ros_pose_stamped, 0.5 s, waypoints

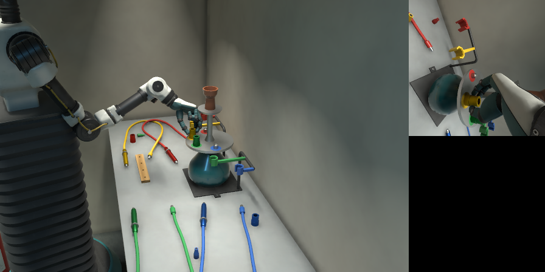R 544 -310 222, 1 -54 -84, 100 2 0, 22, tips 15 27 124, 24 64 125, 6 64 126, -9 42 57, -22 40 52. Base. Camera -152 -1603 922, 45 77 -44, 87 -50 1
pose: {position: {x: 0.5444, y: -0.3101, z: 0.2224}, orientation: {x: 0.672, y: 0.685, z: -0.197, w: 0.202}}
gripper: {position: 0.0225}
thumb: {thumb_x: 0.0147, thumb_y: 0.0266, thumb_z: 0.1242}
index: {index_x: 0.0241, index_y: 0.0638, index_z: 0.1255}
middle: {middle_x: 0.0058, middle_y: 0.0644, middle_z: 0.1260}
ring: {ring_x: -0.0095, ring_y: 0.0421, ring_z: 0.0565}
little: {little_x: -0.0221, little_y: 0.0401, little_z: 0.0521}
base: {forward: 0.0000, left: 0.0000, turn_left: 0.000}

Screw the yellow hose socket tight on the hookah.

pose: {position: {x: 0.5413, y: -0.3110, z: 0.2222}, orientation: {x: 0.375, y: 0.883, z: -0.111, w: 0.261}}
gripper: {position: 0.0274}
thumb: {thumb_x: 0.0146, thumb_y: 0.0263, thumb_z: 0.1241}
index: {index_x: 0.0241, index_y: 0.0676, index_z: 0.1255}
middle: {middle_x: 0.0059, middle_y: 0.0683, middle_z: 0.1259}
ring: {ring_x: -0.0094, ring_y: 0.0401, ring_z: 0.0625}
little: {little_x: -0.0211, little_y: 0.0400, little_z: 0.0542}
